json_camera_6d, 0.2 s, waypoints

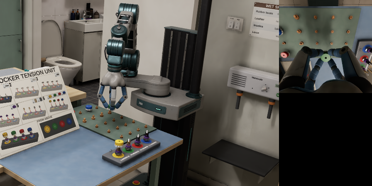R -125 53 1760, -9 95 31, 12 31 -94, 27, tips 0 -22 157, 23 0 157, 0 24 158, -22 0 157. Base. Camera 722, 9 -95 -31
{"arm": {"position": [-0.125, 0.053, 1.760], "rotation": [0.989, 0.047, 0.142, 0.120, 0.314, -0.942], "gripper": 0.027, "thumb": [0.000, -0.022, 0.157], "index": [0.023, 0.000, 0.157], "middle": [0.000, 0.024, 0.158], "ring": [-0.022, 0.000, 0.157]}, "base": [0.000, 0.000, 0.000]}

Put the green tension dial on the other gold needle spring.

{"arm": {"position": [-0.121, 0.057, 1.750], "rotation": [0.978, 0.024, 0.207, 0.189, 0.317, -0.929], "gripper": 0.012, "thumb": [0.000, -0.017, 0.155], "index": [0.016, 0.000, 0.155], "middle": [0.000, 0.015, 0.154], "ring": [-0.015, 0.000, 0.154]}, "base": [0.000, 0.000, 0.000]}
